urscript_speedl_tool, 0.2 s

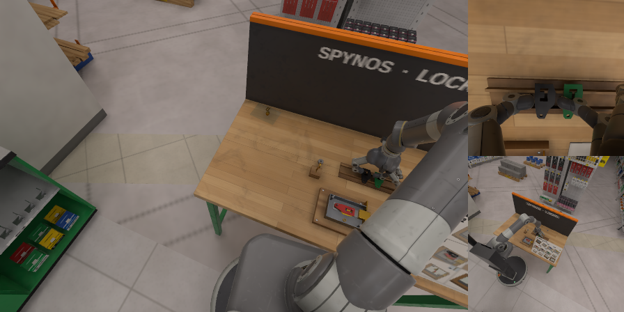R 586 862 454, 3 100 -1, 92 -3 -39, 38, tips 0 -32 158, 30 124 157, 0 30 160, -30 125 157. Base. Head 17 58. Camera 1735, 0 84 54, 100 0 0

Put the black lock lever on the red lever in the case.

speedl(in_tool([0.003, 0.000, 0.011, 0.00, 0.00, 0.00]), a=5)
rq_move(190)
set_thumb([0.000, 0.000, 0.000])
set_index([0.000, 0.000, 0.000])
set_middle([0.000, 0.000, 0.000])
set_ring([0.000, 0.000, 0.000])
set_base([0.000, 0.000, 0.00])
set_head([0.00, 0.00])
